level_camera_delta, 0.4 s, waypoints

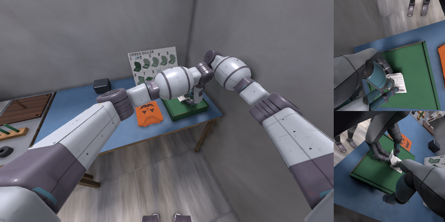R 244 566 676, 26 96 13, -92 28 -27, 119, tips 21 23 153, 35 163 134, 6 189 128. L 146 552 584, -39 69 62, -52 -71 47, 19, tips 22 -39 154, 30 -77 154, 6 -78 155. Base. Head 0 50. Camera 1457, 0 77 64, 100 0 0

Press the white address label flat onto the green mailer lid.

R500505500501500496500t500500500i501502498m499505493 L500499500500500500499t500500500i500500501m501502499 B500500500
